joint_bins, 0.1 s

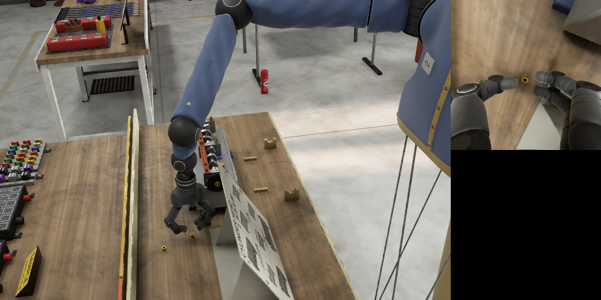R joints 94 22 -128 85 -54 6 -40, 827 -151 32, 1 -1 -100, -97 -23 -1, 28, tips 0 -26 159, 15 25 160, -15 25 160. Torso joints 845. Base. Camera 873 1090 1081, -12 -84 -52, -98 17 -5

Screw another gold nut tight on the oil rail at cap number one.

126 128 129 127 128 127 134 33 128 128 128 128 126 128 128 126 128 128 128 128 128
